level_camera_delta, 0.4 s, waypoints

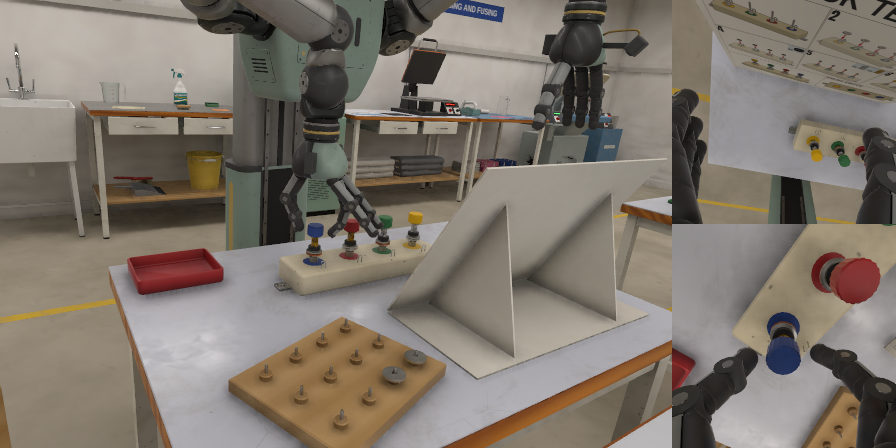R -16 249 769, 0 100 1, 96 0 -27, 42, tips 0 -31 145, 23 104 128, 0 29 147, -23 104 128. L 379 45 799, 0 100 0, -76 0 -65, 126, tips 0 76 145, 23 -74 147, 0 -74 147, -23 -74 147. Base. Camera 357, 2 30 95, 100 -7 0

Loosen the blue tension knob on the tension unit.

R500500500500500500466t500513500i500500500m500487500r500500500 L500500500500500500500 B500500500
